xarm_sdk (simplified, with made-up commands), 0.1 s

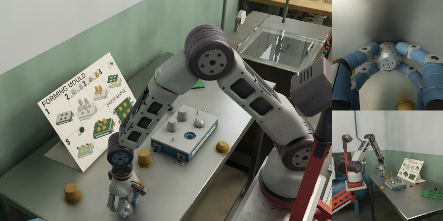R 695 309 23, 1 0 -100, 0 100 0, 24, tips 19 -19 146, 18 21 146, -18 21 146, -18 -21 146. Base. Camera 185 892 981, 42 -68 -60, -85 -52 0
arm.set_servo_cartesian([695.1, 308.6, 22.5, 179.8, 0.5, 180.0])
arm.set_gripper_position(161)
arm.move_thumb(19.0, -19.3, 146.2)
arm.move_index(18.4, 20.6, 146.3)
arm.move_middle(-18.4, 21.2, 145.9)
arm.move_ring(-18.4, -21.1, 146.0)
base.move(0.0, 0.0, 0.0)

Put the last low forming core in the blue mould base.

arm.set_servo_cartesian([695.1, 308.6, 36.5, 179.7, 0.6, 180.0])
arm.set_gripper_position(58)
arm.move_thumb(18.7, -12.2, 143.9)
arm.move_index(18.4, 9.2, 142.7)
arm.move_middle(-18.4, 11.5, 143.5)
arm.move_ring(-18.4, -9.1, 142.0)
base.move(0.0, -0.2, 0.0)
